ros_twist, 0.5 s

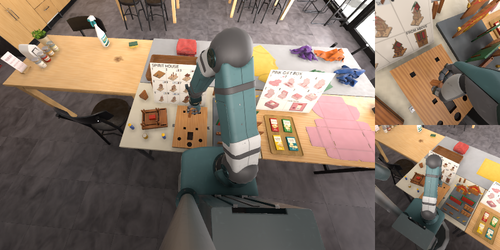R 442 178 110, -11 59 -80, 17 -78 -60, 9, tips 17 47 120, 23 71 98, 5 73 104. Base. Head 1 65. Camera 0 174 856, 42 1 -91, 2 -100 0

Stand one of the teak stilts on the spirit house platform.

twist: {linear: {x: 0.107, y: -0.143, z: -0.032}, angular: {x: 0.00, y: 0.00, z: -0.18}}
gripper: {position: 0.000}
thumb: {thumb_x: 0.000, thumb_y: 0.000, thumb_z: 0.000}
index: {index_x: 0.000, index_y: 0.000, index_z: 0.000}
middle: {middle_x: 0.000, middle_y: 0.000, middle_z: 0.000}
cmd_vel: {linear: {x: 0.000, y: 0.000}, angular: {z: 0.000}}
head: {pan: 0.00, tilt: 0.00}
